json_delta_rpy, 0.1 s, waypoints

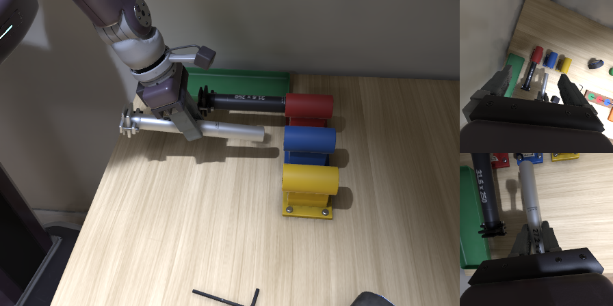R 433 102 894, 34 8 -94, 25 -97 1, 26. L 510 206 1168, 44 15 -88, 32 -95 0, 94. Camera 651 -389 1407, -20 64 -74, 97 26 -4

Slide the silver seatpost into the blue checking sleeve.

{"right": {"position": {"x": 15.2, "y": 14.3, "z": -5.9}, "rotation": {"roll": 0.2, "pitch": 0.4, "yaw": -5.3}, "grip": 0.00}, "left": {"position": {"x": -1.1, "y": -0.4, "z": 0.3}, "rotation": {"roll": 0.1, "pitch": 0.0, "yaw": -0.2}}}
